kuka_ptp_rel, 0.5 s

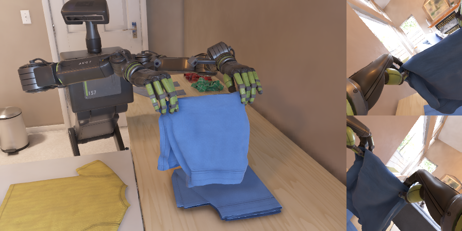R joints 106 10 -88 69 40 -51 64, 701 53 1117, 60 16 -78, 76 20 62, 3, tips 16 36 125, 22 54 126, 6 53 126, -12 47 121, -28 49 109. L joints 94 42 -70 71 58 -42 26, 735 253 1110, 60 -11 -79, -78 15 -61, 0, tips 25 -54 118, 20 -69 124, 4 -43 123, -12 -53 122, -28 -88 109. Torso joints 309. Base. Camera 1358 -253 1423, -82 39 -41, 43 90 -2

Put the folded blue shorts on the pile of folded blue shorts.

R: PTP_REL {A1 -5.08, A2 -11.16, A3 0.48, A4 -22.19, A5 -9.38, A6 14.63, A7 0.60}
R: GRIP(0.5)
L: PTP_REL {A1 -2.45, A2 -9.04, A3 2.43, A4 -23.23, A5 10.81, A6 15.52, A7 -20.22}
